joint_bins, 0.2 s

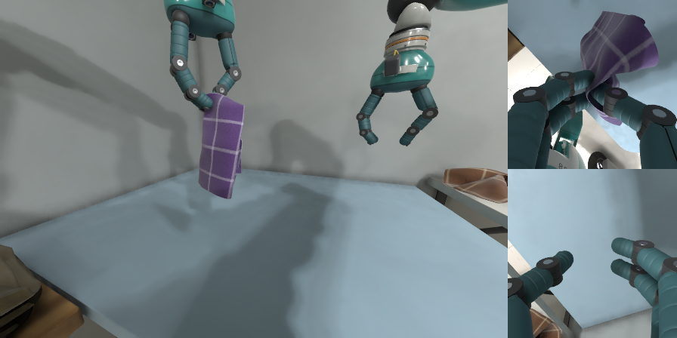R joints 99 78 -64 95 99 -97 0, 519 -313 159, -1 -1 -100, 76 65 -1, 36, tips 0 -27 146, 12 26 147, -12 26 147. L joints 138 49 -96 94 -60 82 4, 469 35 220, 0 -1 -100, 42 -91 0, 0, tips 0 7 144, 12 -6 146, -12 -5 145. Torso joints 423. Base. Head -5 15. Camera 195 -9 185, 96 -9 -26, -9 -100 0

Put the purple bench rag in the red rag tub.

128 128 128 128 128 128 128 73 128 128 128 128 128 128 128 128 128 128 128 128 128 128 128 128 0 128 128 128 128 128 128 128 128 128 128 128 128 137 128 128
